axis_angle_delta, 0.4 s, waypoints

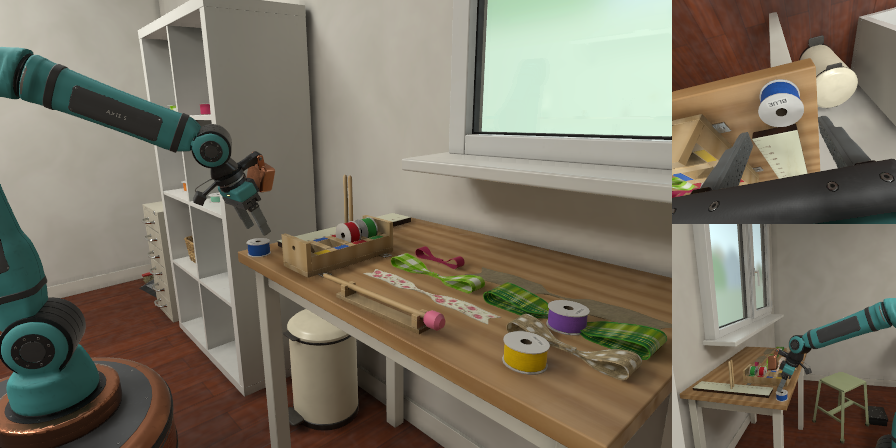R 528 -152 72, 41 -1 -91, 0 100 -1, 78. Base. Camera 46 -1119 354, 58 77 -26, 79 -61 -4

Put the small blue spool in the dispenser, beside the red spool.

position: 0.1 0.0 -3.5; rotation: 0.95 0.25 -0.20 0.1
base: 0.0 0.0 0.0
